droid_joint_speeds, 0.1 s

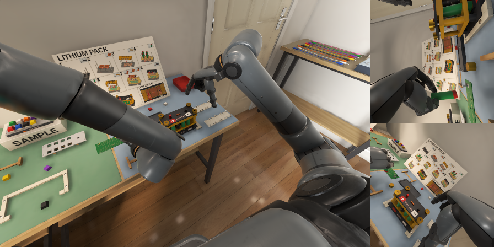R joints 19 54 3 130 63 -92 18, 517 -265 167, 1 1 -100, 92 40 1, 71, tips 17 -13 122, 29 105 124, 6 44 75, -13 40 67. L joints 124 14 -119 109 -133 100 -90, 526 43 107, 60 70 -39, -79 44 -42, 4, tips 17 -32 123, 25 -60 125, 6 -45 63, -14 -43 57. Torso joints 550. Base. Camera 124 -32 503, 63 -27 -73, -39 -92 0

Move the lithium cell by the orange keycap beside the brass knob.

[0.00, 0.00, 0.00, 0.00, 0.00, 0.00, 0.00, 0.26, 0.000, 0.000, 0.000, 0.000, 0.000, 0.000, 0.000, 0.000, 0.000, 0.000, 0.000, 0.000, -0.14, -0.18, 0.15, -0.16, -0.13, -0.06, -0.44, 1.00, 0.000, 0.000, 0.000, 0.000, 0.000, 0.000, 0.000, 0.000, 0.000, 0.000, 0.000, 0.000, 0.001, 0.000, 0.000, 0.00]
